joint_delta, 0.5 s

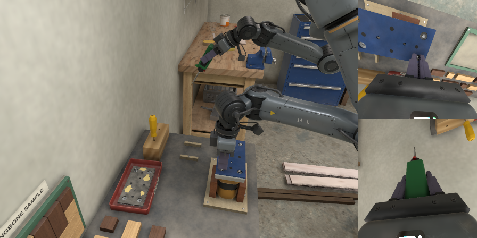R joints 11 12 -33 112 -15 -65 30, 532 -14 1190, 68 32 -66, -43 90 0, 46. L joints -40 -3 0 129 58 -87 -22, 166 305 1016, 0 0 -100, -61 79 0, 8. Torso joints 701. Base. Camera -162 805 1564, 61 -57 -55, -69 -73 0

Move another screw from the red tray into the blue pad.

R500500500501500500500490 L505482511491497509483492 B500500500
